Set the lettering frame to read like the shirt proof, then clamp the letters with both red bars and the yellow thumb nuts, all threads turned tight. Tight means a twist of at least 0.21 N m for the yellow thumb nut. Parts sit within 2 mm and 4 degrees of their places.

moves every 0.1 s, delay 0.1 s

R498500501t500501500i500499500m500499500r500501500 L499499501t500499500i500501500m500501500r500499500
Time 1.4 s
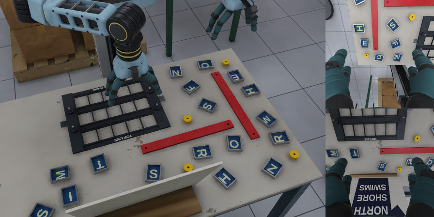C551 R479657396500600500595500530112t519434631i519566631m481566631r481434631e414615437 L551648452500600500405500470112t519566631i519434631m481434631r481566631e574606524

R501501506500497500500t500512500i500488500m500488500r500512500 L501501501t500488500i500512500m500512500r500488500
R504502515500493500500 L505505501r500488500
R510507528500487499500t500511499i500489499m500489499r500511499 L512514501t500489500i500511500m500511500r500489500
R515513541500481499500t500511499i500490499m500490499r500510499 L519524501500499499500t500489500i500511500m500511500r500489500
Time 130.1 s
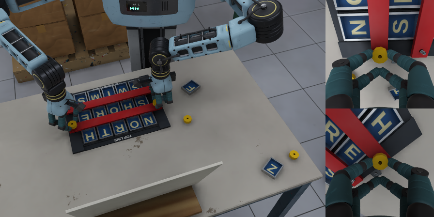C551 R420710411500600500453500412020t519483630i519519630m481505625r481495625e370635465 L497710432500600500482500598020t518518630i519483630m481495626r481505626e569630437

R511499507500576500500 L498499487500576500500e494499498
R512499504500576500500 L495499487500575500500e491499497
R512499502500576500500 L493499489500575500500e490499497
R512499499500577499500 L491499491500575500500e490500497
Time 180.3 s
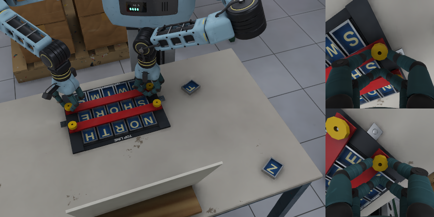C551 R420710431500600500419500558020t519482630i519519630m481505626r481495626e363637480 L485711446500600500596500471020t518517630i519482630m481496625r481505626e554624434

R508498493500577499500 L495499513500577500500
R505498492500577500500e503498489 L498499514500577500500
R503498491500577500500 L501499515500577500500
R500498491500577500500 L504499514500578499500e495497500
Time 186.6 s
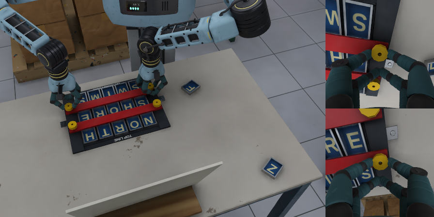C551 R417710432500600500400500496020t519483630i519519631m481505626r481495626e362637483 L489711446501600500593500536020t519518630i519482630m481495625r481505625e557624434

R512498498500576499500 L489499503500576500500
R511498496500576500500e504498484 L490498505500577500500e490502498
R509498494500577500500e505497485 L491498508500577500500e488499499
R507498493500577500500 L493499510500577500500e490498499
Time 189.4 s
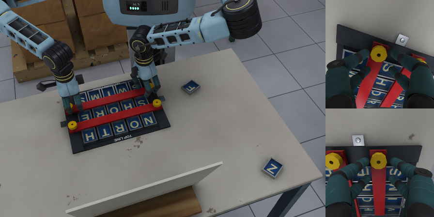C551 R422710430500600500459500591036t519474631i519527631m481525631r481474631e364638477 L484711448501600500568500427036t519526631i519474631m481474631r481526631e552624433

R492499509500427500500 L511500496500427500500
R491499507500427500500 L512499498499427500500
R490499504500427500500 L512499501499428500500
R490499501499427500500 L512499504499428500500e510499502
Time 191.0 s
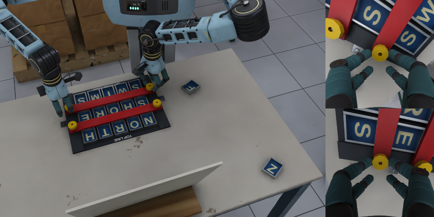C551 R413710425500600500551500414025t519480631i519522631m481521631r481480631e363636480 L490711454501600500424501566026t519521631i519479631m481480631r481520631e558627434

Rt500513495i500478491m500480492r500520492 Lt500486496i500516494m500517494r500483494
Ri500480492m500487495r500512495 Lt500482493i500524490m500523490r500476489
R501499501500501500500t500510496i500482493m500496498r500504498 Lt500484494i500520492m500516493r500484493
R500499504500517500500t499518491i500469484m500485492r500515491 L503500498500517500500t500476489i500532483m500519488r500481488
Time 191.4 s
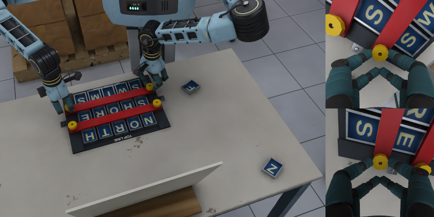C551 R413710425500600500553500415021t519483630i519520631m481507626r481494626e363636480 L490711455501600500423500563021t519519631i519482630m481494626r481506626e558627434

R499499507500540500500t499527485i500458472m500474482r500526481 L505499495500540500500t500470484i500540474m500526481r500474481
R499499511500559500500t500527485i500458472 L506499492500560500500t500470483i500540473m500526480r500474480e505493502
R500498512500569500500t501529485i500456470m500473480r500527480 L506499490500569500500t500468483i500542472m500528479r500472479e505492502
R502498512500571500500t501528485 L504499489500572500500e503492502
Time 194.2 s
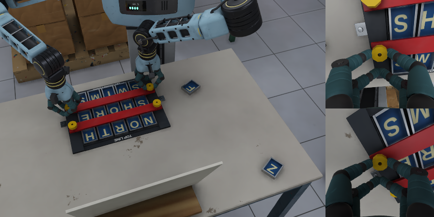C551 R416711423500600500598500479020t517482630i519519630m481505625r481495625e364638476 L486711456500600500401500489020t521518630i519481630m481495626r481504626e552623434

L505499501499519500500
R500499502 L503499504500508500500t497470484i501542471
Li501541471
Li501541471
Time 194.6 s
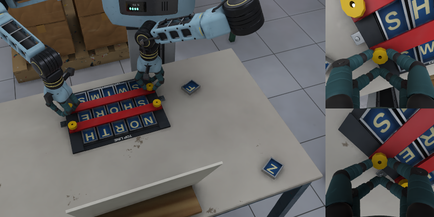C551 R415711423501600500591499458020t517482630i519519630m481505625r481495625e364638478 L487711454500600500401500512018t520517630i519483630m481495626r481504626e552621434

Li501541471
Lt499479491i501529484m500519488r500481488
L502499506500498500500t500495499i500508498m500505498r500495498
Rt501530484i499457470 L501499506500491500500t500502500i500499500m500499500r500501500
Ri499457470 L498500505500472500500t500503500i500497500m500497500r500503500
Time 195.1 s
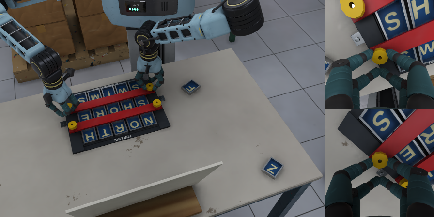C551 R415711423500600500590499457020t518483630i519518630m481505625r481495625e364638478 L487711454500600500401500512019t520518630i519482630m481494626r481505626e552621434

Ri499457470 L495500504500454500500t500506500i500494500m500491501r500509501
Ri498457470 L493500502500442500500t499507500i500492500m500487503r500514503
Ri498457470 L492500499500438500500t499506500i500493500m500486504r500514504e492503499
Ri498457470 L493500496500437500500t499502500i500498500m500489503r500511503e494503499
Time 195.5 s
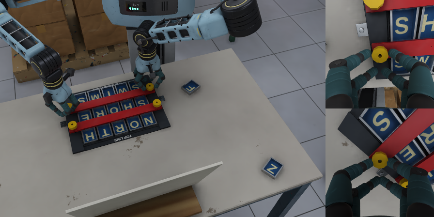C551 R415711423500600499590499457020t518483630i519519630m481505625r481495625e364638478 L486711455501600500405501469032t520524631i519476631m481486627r481513628e551623434

Ri498457470 L494499494499437500500t499496500i500504500m500499502r500501502
Ri498457470 L496499494499437500500i500504500
Ri498457470 L497499494499443501500t500496501i500504501
Ri498457470 L499499497499462501500t500496500i500504500
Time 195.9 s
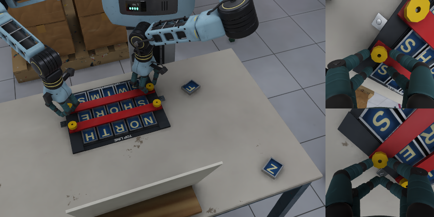C551 R415711423500600499590499456020t518483630i519519630m481505625r481495625e364638478 L483711453501600500450501413031t518523631i519476631m481479631r481520631e549623433

Ri498457470 L500499499500481500500t500496500i500505500
Ri498457470 L501499501500494500500t500496499i500506499m500506499r500494499
Ri498457470 Lt500492497i500514495m500514495r500485495
Ri498457470 Lt500487495i500522491m500521491r500479491
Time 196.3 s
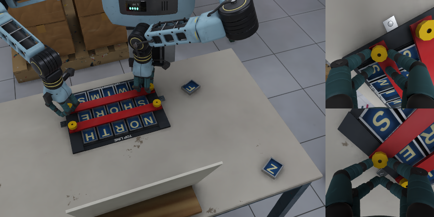C551 R415711423500600499590499457020t518483630i519519630m481505625r481495625e364638478 L482711451501600500482500402025t518520631i519478631m481482631r481518631e550624433

Ri497457470 Lt500489496i500519493m500514494r500486494
Ri497457470 Lt500491497i500516494m500505498r500495498
Ri497457470 Lt500493498i500512496m500501500r500499500
Ri497457470 Lt500495499i500510497m500498501r500502501
Ri497457470 Lt500496500i500508498m500497502r500503502
Ri497457470 Lt500497500i500506499m500496502r500504502
Ri497457470 Lt500498500i500505499m500495502r500505502
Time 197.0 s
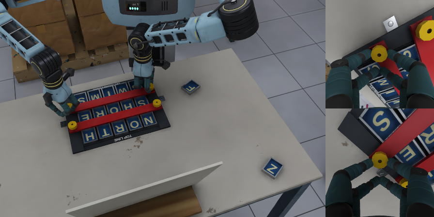C551 R415711423500600499590499456020t518483630i519519630m481505625r481495625e364638478 L482711451500600500482500402024t518519631i519479631m481491628r481508628e550624433

Ri497457470 Li500504499m500495502r500505502
Ri497457470 Lt500499499
Ri497457470
Ri497457470 L502499504500512500500t500490496i500518494m500512495r500488495
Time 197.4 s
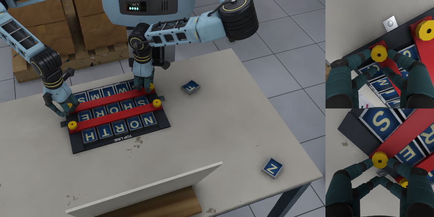C551 R415711423500600499590499456020t518483630i519519630m481505625r481495625e364638478 L482711451500600500482500402025t518519631i519479631m481487630r481513630e550624433

Ri497457470 L503499507500528500500t500479491i500533484m500527485r500473485e497496501
Ri496457470 L503499507500531500500t500470484i500545470m500537472r500463472
Ri496457470 L503499506500521500500m500530476r500470476
Rt502529485i496457470 Lt500470484i500544469m500531476r500469475
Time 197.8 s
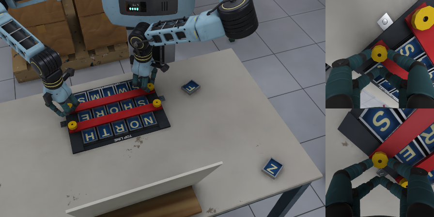C551 R415711423500600499590499457020t518483630i519519630m481505625r481495625e364638478 L483711453501600500458501409020t519517630i519481631m481495627r481505627e549624433

Ri496457470
Ri496457470
Ri496457470 L502499502499501500500
Ri496457470
Ri496457470
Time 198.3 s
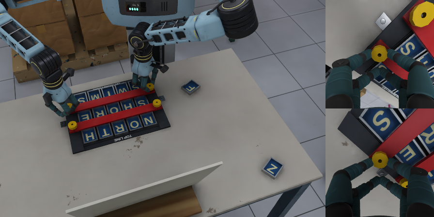C551 R415711423500600499590499457020t518483630i519519630m481505625r481495625e364638478 L483711453500600500454501411020t520517630i519481631m481495627r481505627e549623433

R503498505t500520491i498469483m500482488r500519488 L502498502t499480491i500532483m500521486r500478486
R503496505t500505499i499492498m500495498r500505498 L502496502t500495498i500508497m500505497r500495497
R503494505t500498500i500501500m500501500r500499500 L502494502t500501500i500498500m500499500r500501500
R503490505t501497500i500503500m500503500r500497500 L502491502t500503500i500496500m500497500r500503500
R503486504t501494499i500505499m500509501r500491501 L501487502t500506500i500494500m500491501r500509501
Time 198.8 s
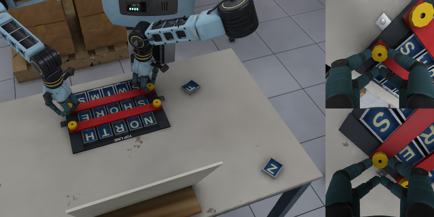C551 R415710423500600500590499456025t518480631i519521631m481507626r481493626e364638478 L483710453500600500454500411024t520520630i519479631m481493627r481507628e549623434

R502482502t501494500i500506499m500513503r500487503 L501483502t499508500i500493500m500486502r500515502
R498478502t500491501i500508500m500517504r500483504 L503481500t499509501i500494500m500484503r500517503
R489469508500498500500t500482501i500517501m500526504r500474504 L513484497t499518501i500484500m500475503r500525503
R480461517500496501500t500484501i500516501m500524503r500476503 L527488494500499500500i500484500m500476502r500523502
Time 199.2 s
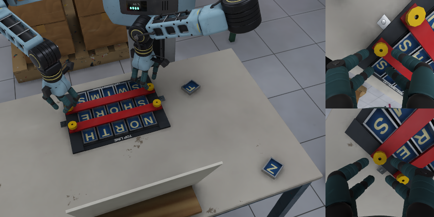C551 R415703424501600500590499457041t519471631i519528631m481521629r481479629e363637479 L484705453500600500454500411041t519529631i519472631m481479630r481522630e551621434

R474456523500494501500t500489500i500512500r500482501 L546490492500497500500
R476459523500494501500m500509500 L561489489500496500500r500509500e565490520
R484472516 L571487486500496500500e577490531
R493486508501497500500 L577487485500496500500m500498500e582494544
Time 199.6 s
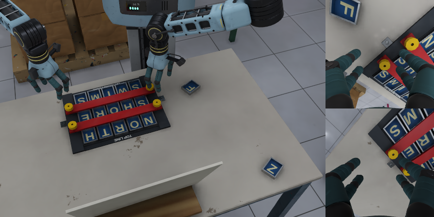C551 R407690431500600499593499462069t519457631i519542631m481541631r481458631e360635491 L499701450500600500456500410068t519542631i519458631m481459631r481541631e566618437

L579487484500495499500r500502500e581501554
Rm500501500 L579486484500495499500e575508564
L579486485501495499500e566515571
L579486486501495499500
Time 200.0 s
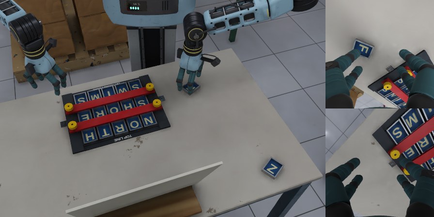C551 R406688432501600500593499464069t519457631i519543631m481543631r481457631e360635494 L525696443499600500461499408069t519542631i519458631m481457631r481543631e594617454

L579486485500495499500
L578486485500496498500
L576487485500496498500
L570488487500496498500
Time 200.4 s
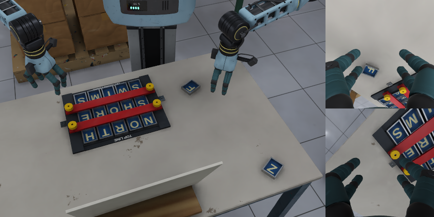C551 R406688432501600500593499464070t519457631i519543631m481543631r481457631e360635494 L551691438499600500466499406069t519542631i519458631m481457631r481543631e612627481

L557490489500496498500
L542493493
L524496496
hold
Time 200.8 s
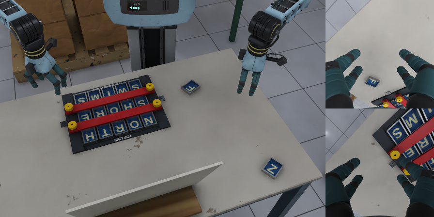C551 R406688432500600500593500464070t519457631i519543631m481543631r481457631e360635493 L570688434499600500470500405069t519542631i519458631m481457631r481543631e615635495

hold
hold
hold
hold
hold
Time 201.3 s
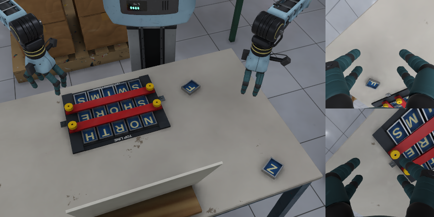C551 R406688432500600500593500464070t519457631i519543631m481543631r481457631e360635493 L571688434501600500470500405069t519542631i519458631m481457631r481543631e615636496

R499500501 L499500500
R499501501
hold
hold
L500500501
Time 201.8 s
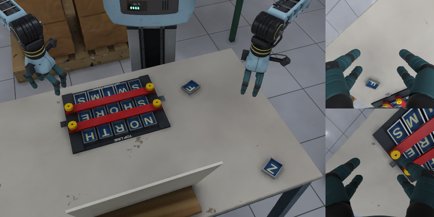C551 R406688432500600500593500464070t519457631i519543631m481543631r481457631e360635494 L571688433501600500470500405069t519542631i519458631m481457631r481543631e615635495

hold
hold
hold
hold
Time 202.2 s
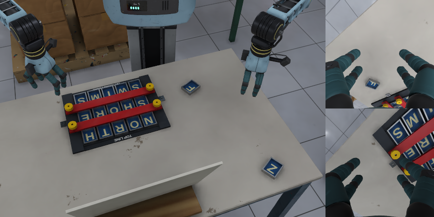C551 R406688432500600500593500464070t519457631i519543631m481543631r481457631e360635494 L571688433501600500470500405069t519542631i519458631m481457631r481543631e615635495

hold
hold
hold
hold
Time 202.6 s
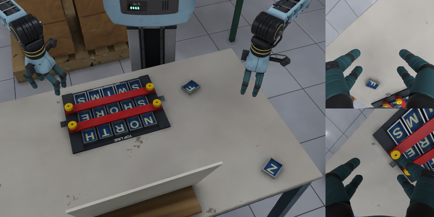C551 R406688432500600500593500464070t519457631i519543631m481543631r481457631e360635494 L571688433501600500470500405069t519542631i519458631m481457631r481543631e615635495

done
